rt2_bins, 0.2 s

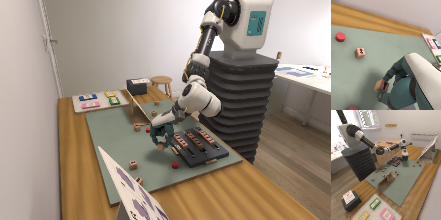R 399 -555 87, 0 0 -100, -58 -82 0, 8, tips 15 30 124, 15 63 125, 7 44 67, -10 41 59, -21 39 54. Base. Camera 1021 -719 534, -86 25 -44, 27 96 2

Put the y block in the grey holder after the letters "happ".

0 128 146 133 128 128 164 255 128 128 128 128 128 128 128 128 127 128 128 127 128 129 127 128 128 128
